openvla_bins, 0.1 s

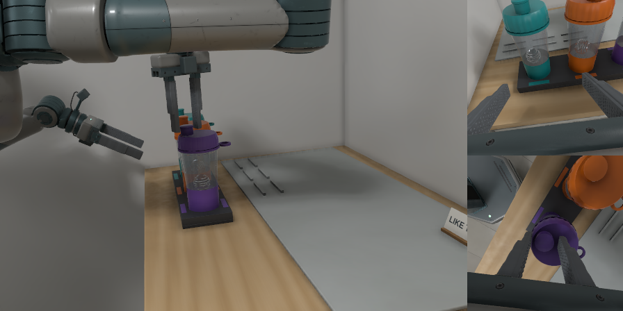R -111 -71 1037, 6 96 27, 82 -20 54, 46. L -275 -20 1275, 88 39 27, 18 25 -95, 128. Base. Camera 427, -7 -96 -26

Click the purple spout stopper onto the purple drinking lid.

128 127 128 128 128 128 92 128 128 128 128 128 128 255 128 128 128
